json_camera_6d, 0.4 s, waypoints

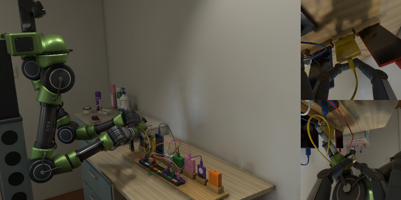R -99 174 1676, -9 10 99, -99 13 -10, 47, tips 0 -8 146, 12 102 130, -12 11 146. L -2 208 1839, 51 69 52, -17 -51 84, 51, tips 0 13 146, 12 -103 128, -12 -7 141. Base. Camera 748, -5 -97 -23
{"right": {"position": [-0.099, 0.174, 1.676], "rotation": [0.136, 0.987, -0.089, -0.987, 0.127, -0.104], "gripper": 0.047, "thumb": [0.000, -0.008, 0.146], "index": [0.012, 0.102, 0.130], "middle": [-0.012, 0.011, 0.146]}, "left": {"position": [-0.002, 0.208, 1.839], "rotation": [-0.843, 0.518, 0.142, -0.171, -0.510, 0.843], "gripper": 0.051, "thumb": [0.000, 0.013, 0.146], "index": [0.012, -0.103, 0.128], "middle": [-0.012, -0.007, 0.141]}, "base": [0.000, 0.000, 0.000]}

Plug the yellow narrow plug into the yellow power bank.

{"right": {"position": [-0.094, 0.196, 1.676], "rotation": [0.136, 0.987, -0.089, -0.987, 0.127, -0.103], "gripper": 0.032, "thumb": [0.000, -0.003, 0.144], "index": [0.012, 0.104, 0.128], "middle": [-0.012, 0.002, 0.143]}, "left": {"position": [-0.004, 0.214, 1.839], "rotation": [-0.822, 0.545, 0.167, -0.183, -0.530, 0.828], "gripper": 0.036, "thumb": [0.000, -0.010, 0.135], "index": [0.012, -0.103, 0.128], "middle": [-0.012, 0.015, 0.129]}, "base": [0.000, 0.000, 0.000]}
